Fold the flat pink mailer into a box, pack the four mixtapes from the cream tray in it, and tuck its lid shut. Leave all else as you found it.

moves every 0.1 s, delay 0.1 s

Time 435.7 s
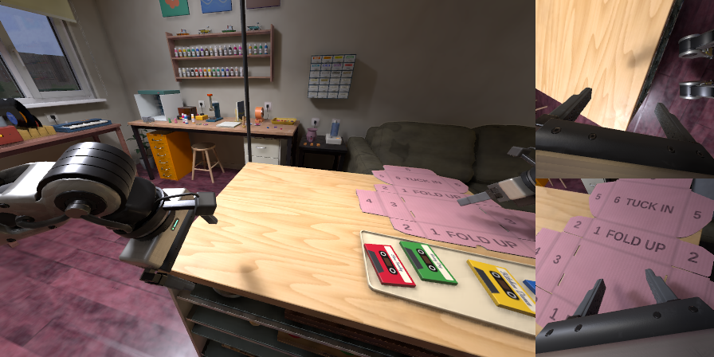C528 R653577361483579558596500528070e619534271 L467569310524591535484539409110e386537271

hold
hold
R500515501
R499529502500499500500
R499531502
R499523501
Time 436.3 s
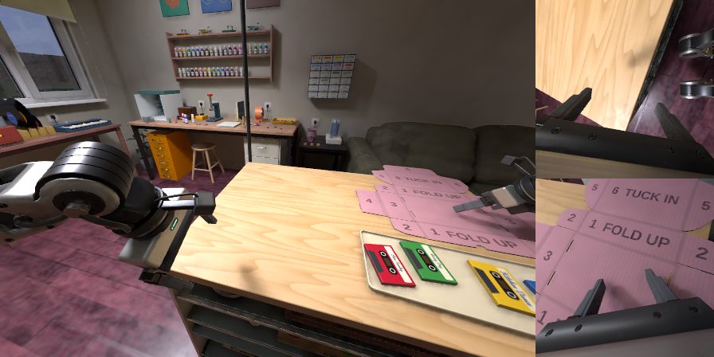C528 R652585362482579558596500529070e618536273 L467569310524591535484539409110e386537271

R499512500
R496513501
R487513505 L501501501
R476513509
R463513515
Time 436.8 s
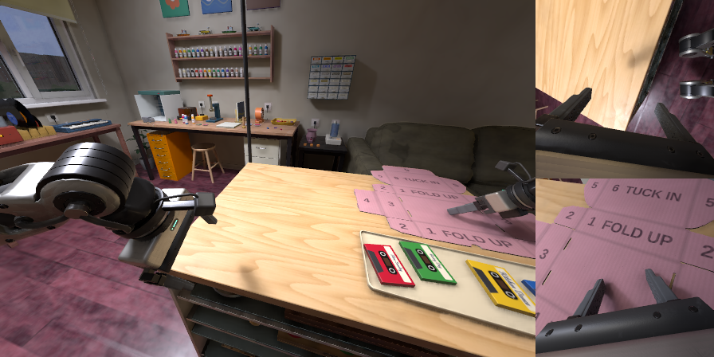C528 R650587364482578560596500528070e619537272 L467569310524590535484539410110e387537271

R455513520
R451513522498498499500
R450513521498497499500
R450513519
R449513518497498499500
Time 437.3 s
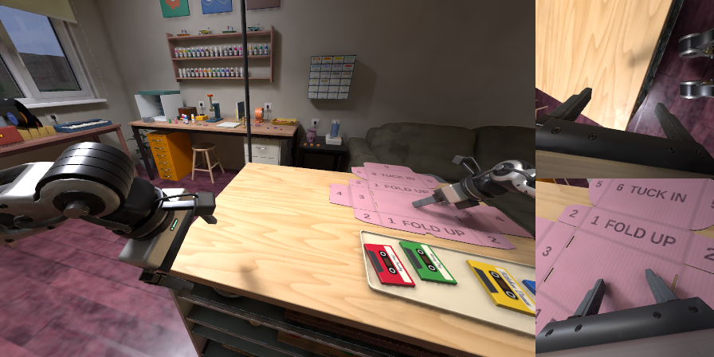C528 R628586373481578560595500530070e620536271 L467569310524591535484539409110e387537271

R449513516
R448513515e492496515
R449513513498498499500
R448513512
R449513513
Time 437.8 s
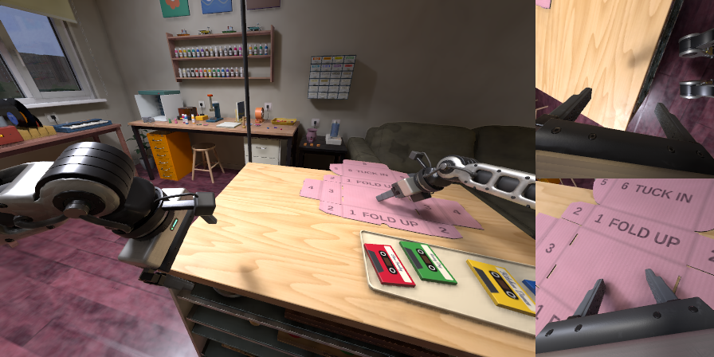C528 R602586382480578560595500531070e616535277 L467569310524591535484539409110e386537271

R449513512
R449513512
R450513511498498499500
R449513512
R449513512
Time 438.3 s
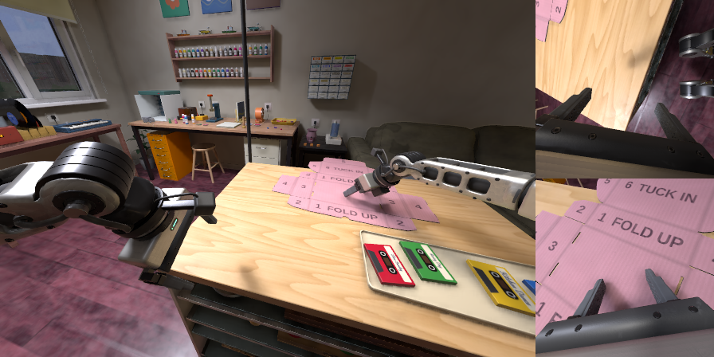C528 R576586389480578559595500532070e609534287 L467569310524591535484539410110e386537271

R449513511
R450513511498499499500
R450513510
R450513509498499499500e469500522
R450513507498498499500e467499520 Le502503501
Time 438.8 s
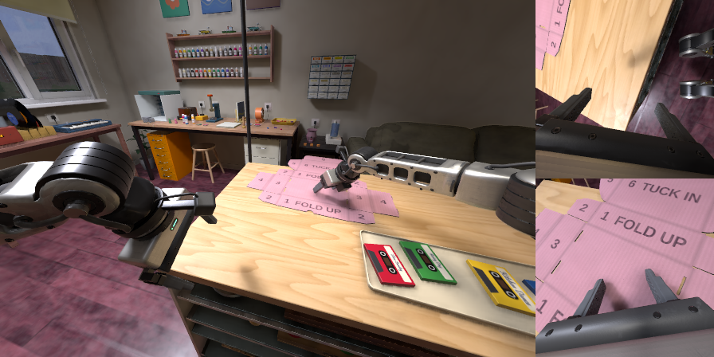C528 R550586395479578559594500533070e595533299 L467569310524591535484539410110e386537271

R451513504
R454513500
R456513496498499499500
R457513494
R458513492 L500501501
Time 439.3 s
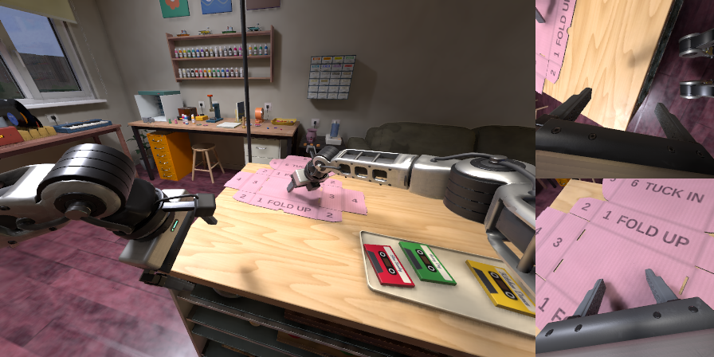C528 R526587397478578559594500535070e581533307 L467569310524591535484539410110e386538271

R458513491498498499500
R460513492
R474513494
R489513496
hold
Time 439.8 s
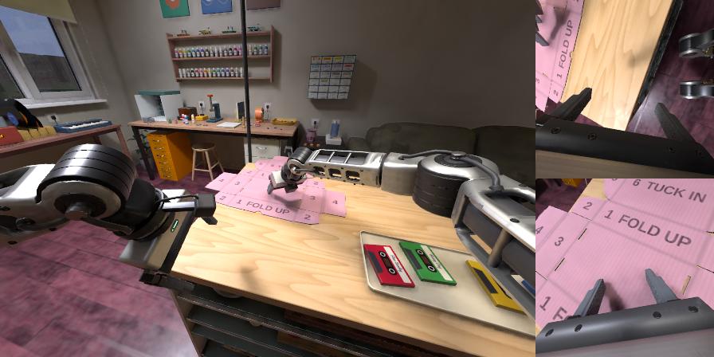C528 R509587394478578559593500536070e570532310 L467569310524591535484539410110e387538271

hold
R499512498
R498511495
R493511485498498499500 L500503501
R486511473498496499500 L499505501
R484511468497494499500e507496498 L499506500
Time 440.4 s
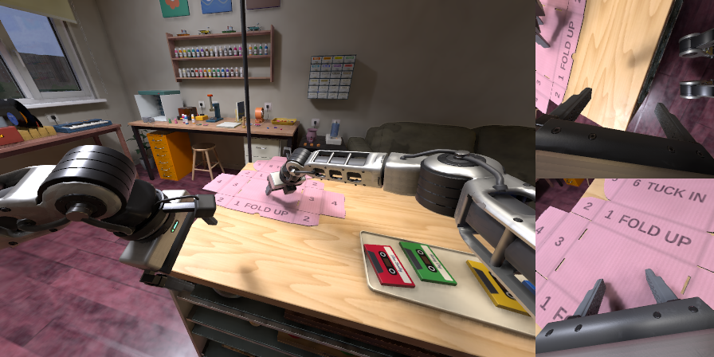C528 R507587390477578559593500537070e571532310 L467570310524591535484539409110e386538271

R484511467497494499500e506494498 L500507500
R485511466497495499500e506497498 L500507501500499500500
R486511465497496499500e506499498 L499506501
R488511465498496499500 L499506501
R489511464 L499506501
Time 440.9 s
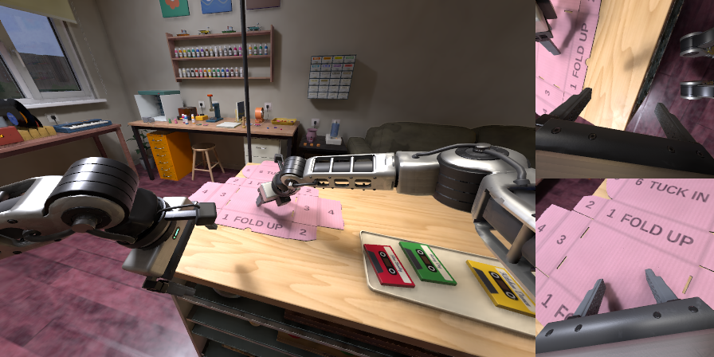C528 R499587374472578556589500545070e575529308 L466573310524591535484539409110e386540270

R490511465497498499500 L500506500
R491511464497498498500 L500506500
R491511463497498499500 L499506500
R491511463497498499500e500500500 L499506501
R491511463498498499500e496499501 L499506501
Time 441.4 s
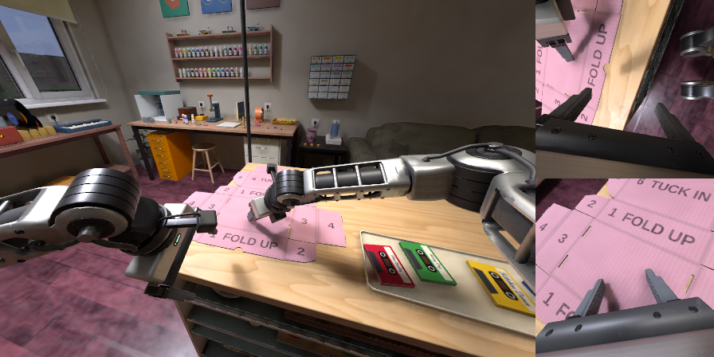C528 R493587357470578555588500548070e577528308 L466576309524591535484539409110e386541270

R491511464498498499500 L499506501
R491511464497498498500 L500506500
R491511463497498498500 L500506500
R491511463497497498500 L499506500
R492511466 L499506500
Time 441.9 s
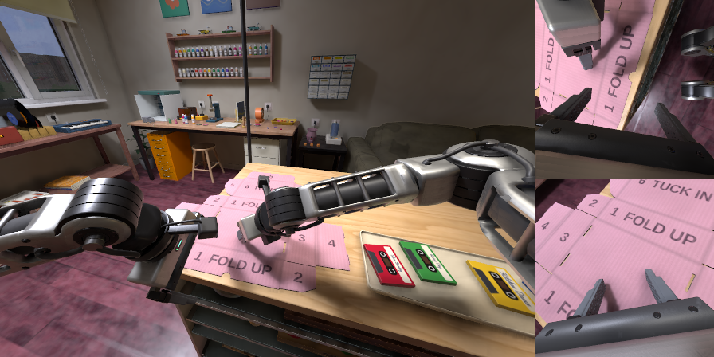C528 R488587339469577555587500550070e576527308 L466579310524591535484539409110e385543269

R496511478e492500502
R499510491 L500501501
hold
hold
hold
R501499499498495499500
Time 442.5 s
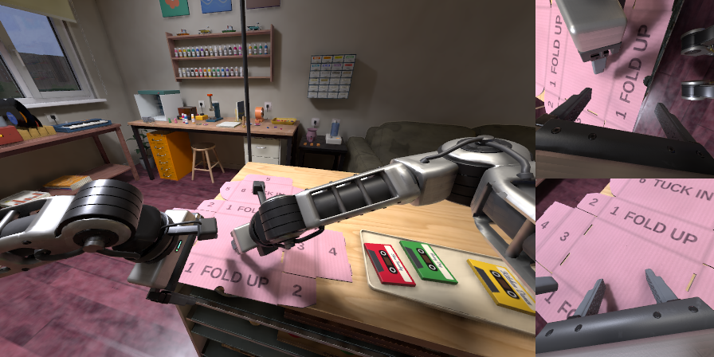C528 R486586333468578554586500551070e574526309 L466579310524591535484539409110e385543269

R501491503497490498500
R502488510498479498500
R503492512498469498500
R504499512499467498500e518492492
R503503511499469499500e510494495
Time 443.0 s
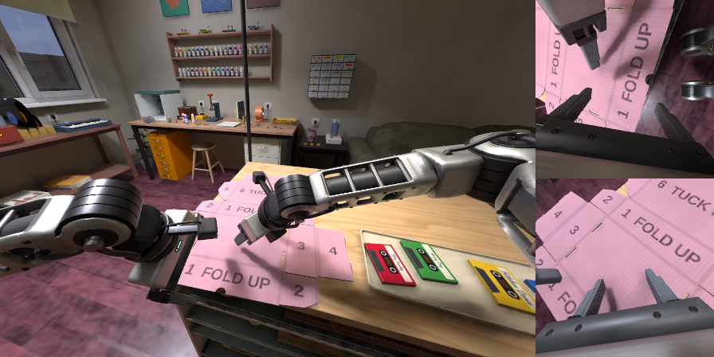C528 R487583335457581540568500573070e581523305 L466579309524591535484539409110e385543269

R502509508500477499500e503502499
R501516504500487500500
R500516500500494500500
R501511497
R500511493
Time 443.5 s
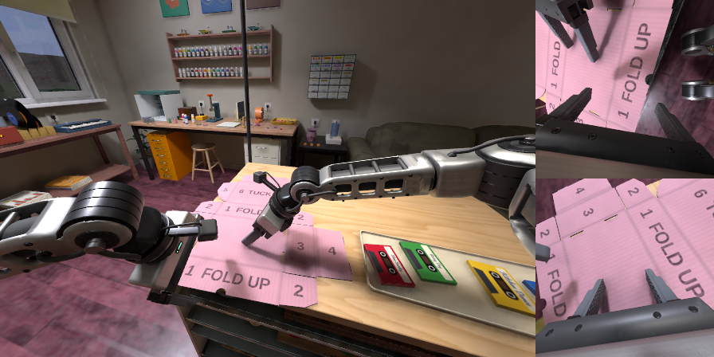C528 R488587339446581523539500592070e584525305 L466580310524591535484539409110e385544269

R498511487
R498511486
R499510491
R501510496
hold
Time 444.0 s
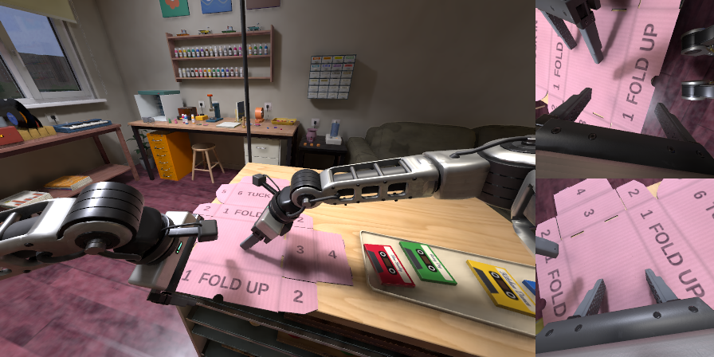C528 R487587336445580523539500592070e584524304 L466580310524591535484539409110e385544269

hold
R501511497 L501511500
R501512497 L503520500
R501514497 L503522500
R501515497 L503519503500501501500
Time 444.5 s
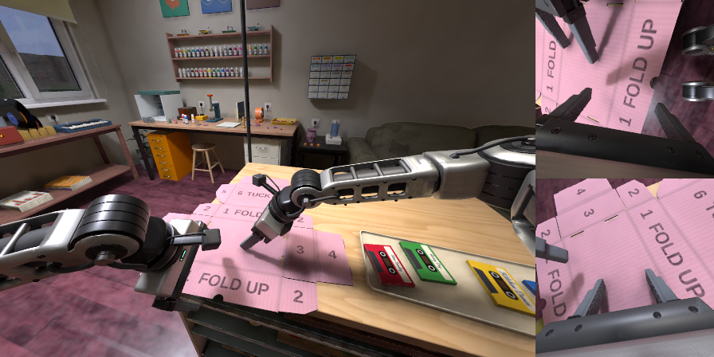C528 R487587337445580523539500592070e584524304 L467586309524591535484539409110e385546268

R501516497 L503513509
R501518497 L503506514500500500500
L502495511501500499500
L500486506502500499485
L499482501503500499500
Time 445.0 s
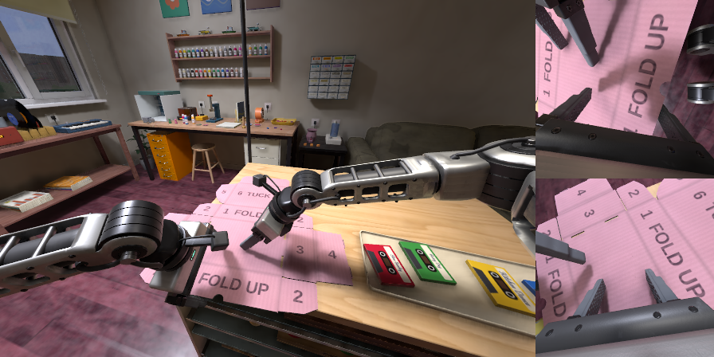C528 R487587337444580523539500592070e584525304 L468588314524590536483540410110e387548270

L500480501505500499460
L500481503505500499460
R499517493 L502482509506499498460
R499513492 L501492504503499499460
R499509492 L499500500501499500474
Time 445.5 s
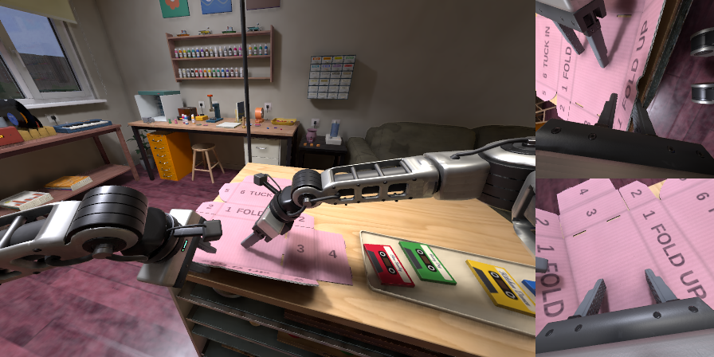C528 R488587338445580524539500592069e585525304 L468579313525587542484547413016e386545270

R499508493 L499502498
hold
hold
hold
R500488499499498498460
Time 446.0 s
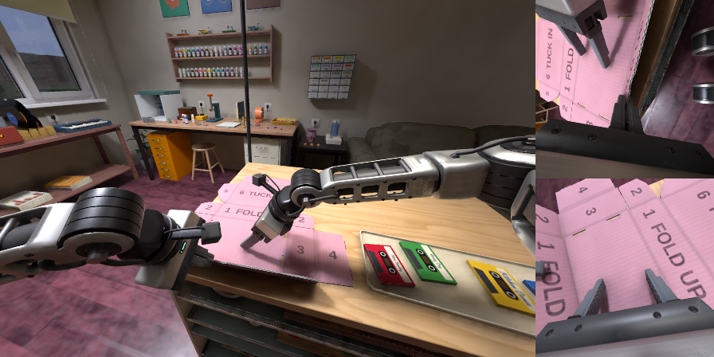C528 R487587337446581523539500592070e584524304 L468579312525587543483547414002e386545269

R504470499499497498460
R518466491501495502460e524487485 L500501500
R533478479501492505463 L501500499497499499500
R540484475501491506500 L502499498494497500500
R541484474502490506500 L503499498492496500500
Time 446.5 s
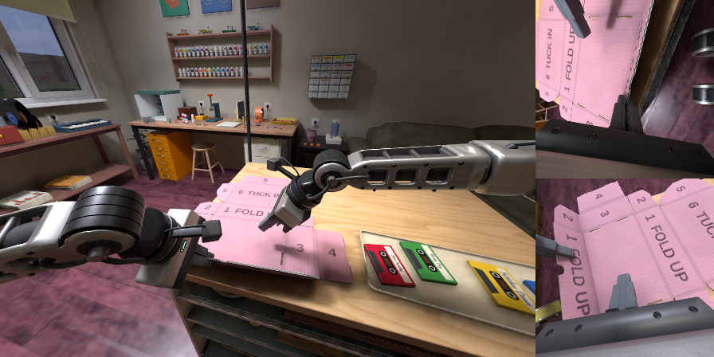C528 R497574331441579518530501595000e594521298 L468578312525587542485546413002e386544269

R541484473502490506500 L504499497490495500500
R541486472501490506500 L504500497490495500500
R538489467501492505500 L504500497490495500500
R533493462500494503500 L505500497490495500500
R525498462500496502500 L505499497489495500500
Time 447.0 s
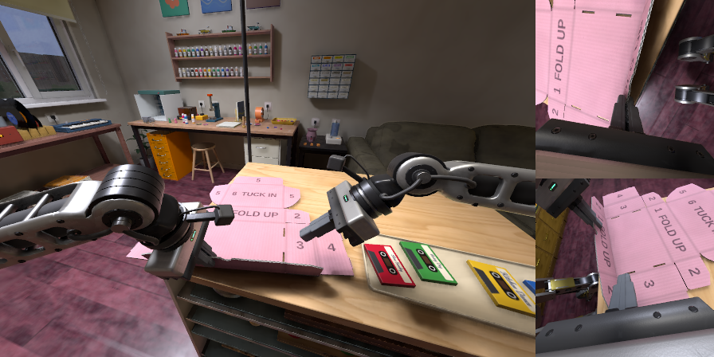C528 R518567314431571511515499599000e617528275 L470578311520593529492531405002e391543275

R517504466 L504499497490495500500
R509511476 L504499497490495500500
R502518488 L504500497490494500500
R496529500 L504500498490494500500
R492536510 L504499498491495499500
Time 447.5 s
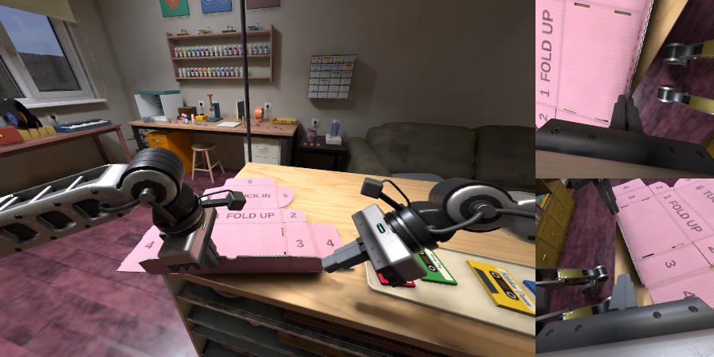C528 R524572302429570509512500599000e624532258 L472577309516598514502514401002e396541280

R496524520500499500500 L502500498494498499500
R502507528500497500500e492496519 L501501499e499501500
R500498531500494499500 Le500497500
R492497531500493499500
R484498527500493500500
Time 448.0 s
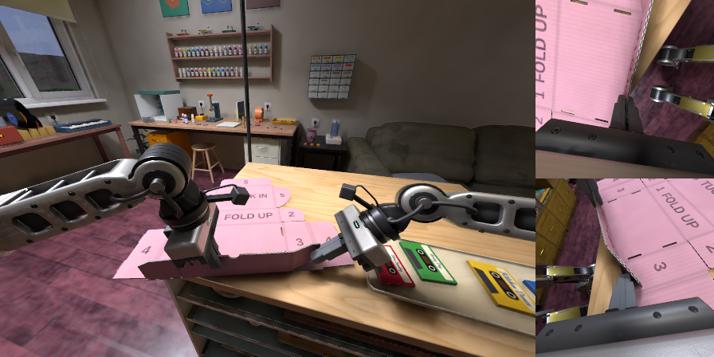C528 R522580315429571504505500600000e620532269 L473577309516598509506508401002e398541281

R477499521501493500500
R472499513501495500500 L500502499
R469499506500496500500
R469500497
R471501489 L501501500499500499500
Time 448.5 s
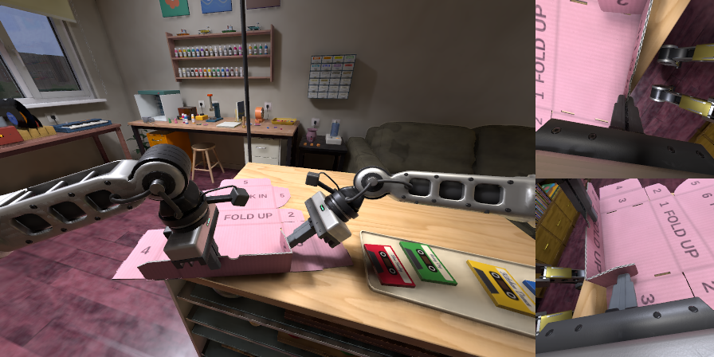C528 R508579322430571496494500600000e609530286 L473577308516598509505508400002e398540281

R477501484
R484501483
R490501485 L500501500
R496499491500500501500
R507490512500500503500
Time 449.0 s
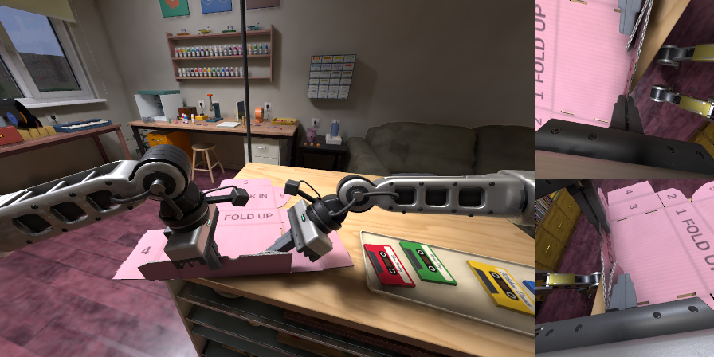C528 R499580315430571496495500600000e604529291 L473577308516598508505508400002e398540281

R519482534500499506500
R527484542499497507500 L500499500500500498500
R532489540499496507500 L499497500500500497500
R533492538499495507500e502508499 L498496499500500496500
R533493538499494507500e496507504 L499495499500500496500
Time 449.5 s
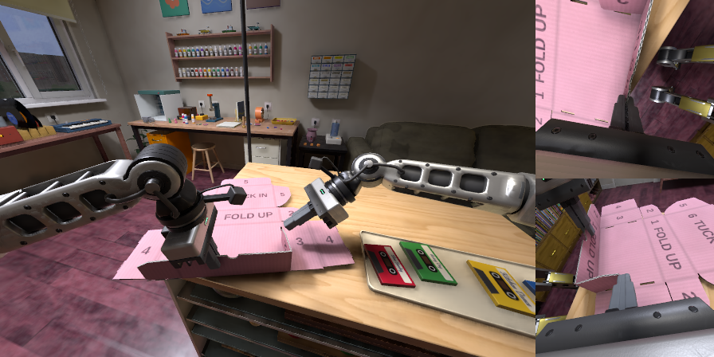C528 R512573332422563492491500600000e607533288 L473577308519598509505508400002e397541280

R532493539499494507500e490507510 L499495500500500496500
R532494538499494507500e486507513 L498495500501500496500
R529497535500494506500e482505516 L498495500501500496500
R524502530500495505500 L499495500500500497500
R517511524499496503500 L499495499500500497500
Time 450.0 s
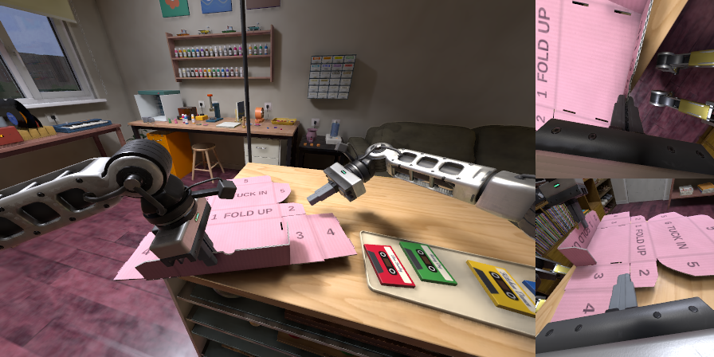C528 R528570352416552482479500598000e601536294 L472574308525596511506510401002e393541278

R510522518499496502500 L498495499501500496500
R504534516500496501500 L498496499501500496500
R502541514500496501500 L499496500500500496500
R501530509500497501500
L500499500
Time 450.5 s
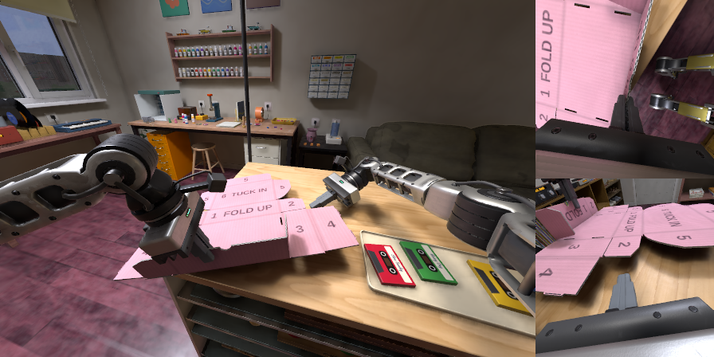C528 R532585361416548474471500596000e586544303 L471571308530595512507511401002e391541275

hold
R500500500
hold
R499500500
R486500499
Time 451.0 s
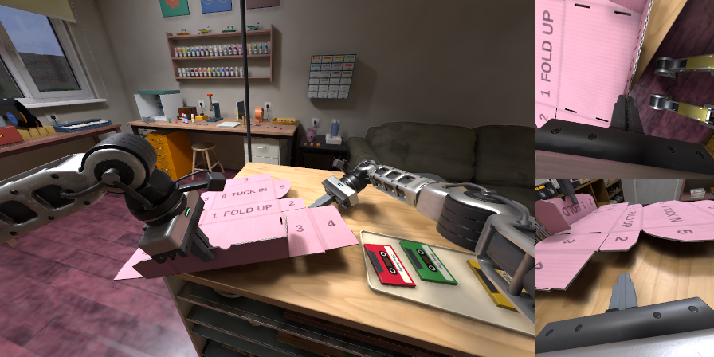C528 R532586361416548474471500596000e583546304 L471571308530595512507511401002e391541275

R471499499
R471495498
R481489499
R488479500501503497500
R489470500502506494500
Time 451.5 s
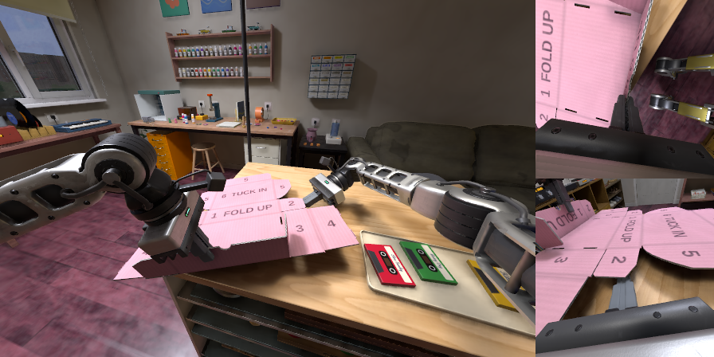C528 R521582361416549475471500596000e582545305 L471571308530595512507511401002e391541275

R485468499502511490500
R479473499502515486500e517466492 Le500499500
R472482498502517484500e508465495
R467490497501517484500
R466502497500514487500
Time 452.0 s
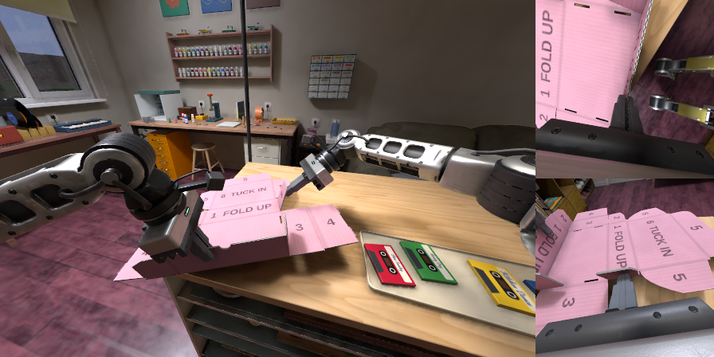C528 R510569360427568497496500600000e590530302 L471571308531594512507511401002e390541275

R468512498500510491500
R474523499500506495500
R481526499
R495503494500497504500 L501500499501501499500
R509474490500492508500
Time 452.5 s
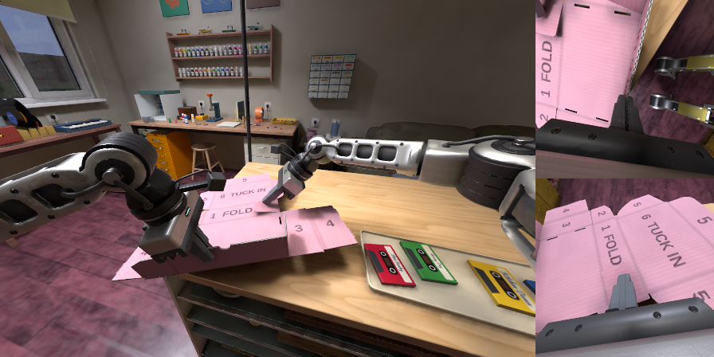C528 R496577359436576505508500600000e582525305 L470571308529595512507511401002e391540275

R517461488500491508500 L501500499502500498500
R519466487500492507500 L500501499502499499500
R523478486500495505500 L500501499502499500500
R530488483500497503500 L500500499502499500500
R537496480 L500500499502500500500
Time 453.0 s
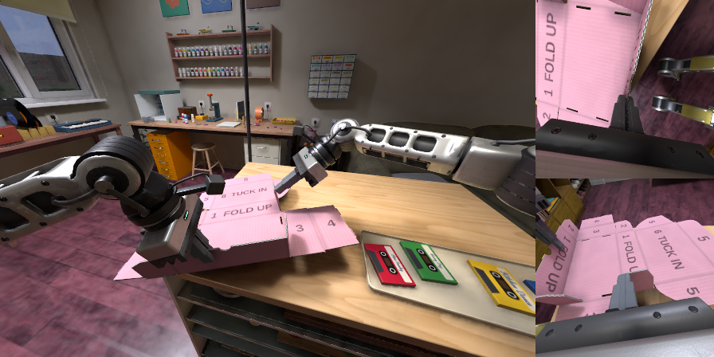C528 R506562352426568497495500600000e593526300 L471571307530594517508515401002e390540274

R542501478499500501500e534501472 L500500499502500499500
R545504481499500503500 L501501499502500499500
R546506486499500506500 L501501499502500500500
R547509493499499509500 L501500499502500500500
R547510499499499512500 L500500499502500500500
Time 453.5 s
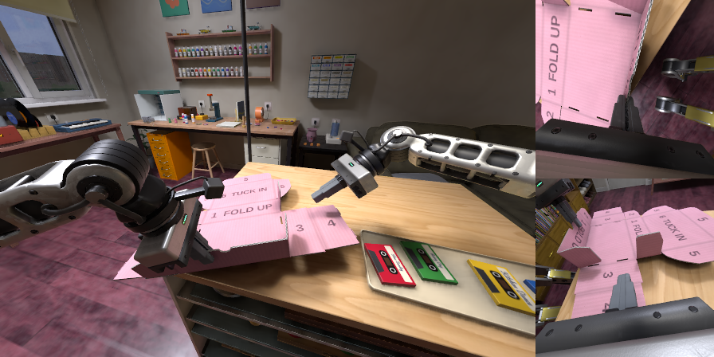C528 R530563342422562496495500600000e610528284 L471571307529593522508520402002e389540273

R545511502499500513500 L500500499502500499500
R541512503499500513500 L500501499502500499500
R530516502499500510500 L500501499502500500500
R519521502500500506500 L500501499502499500500
R508531501500500503500e498507502 L500500499502499499500
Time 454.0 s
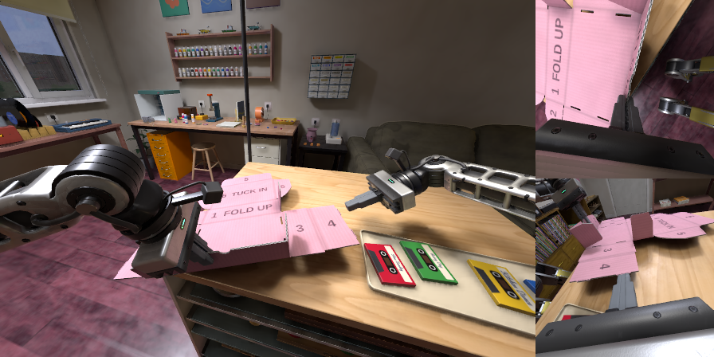C528 R551570343410544495495500600000e617536276 L471571306529592526508525404002e388541273

R500539500e496508505 L500500499502500499500
R498529500e496506506 L500501499501500500500
R499511500
hold
hold
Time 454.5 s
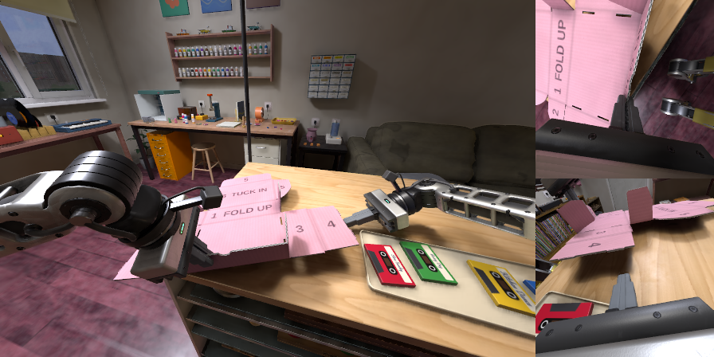C528 R552583343409542495495500600000e615540277 L471571306529591529509528404002e388541272

R482500499
R467499498
R470494498
R483487499
R490474500
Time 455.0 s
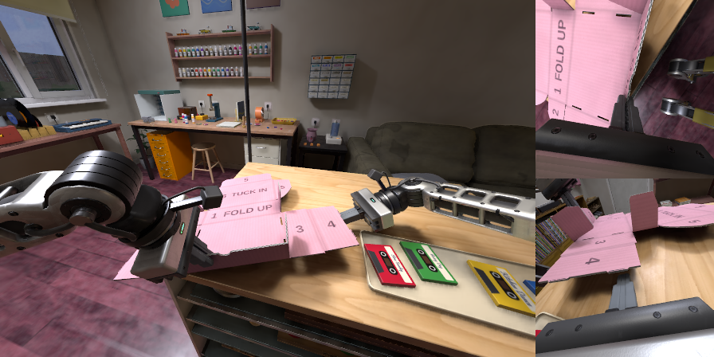C528 R541581342410543495495500600000e614540279 L471571306529591529509528404002e388541272

R490463499
R483460499
R474465498
R466471498
R462476498e490490513
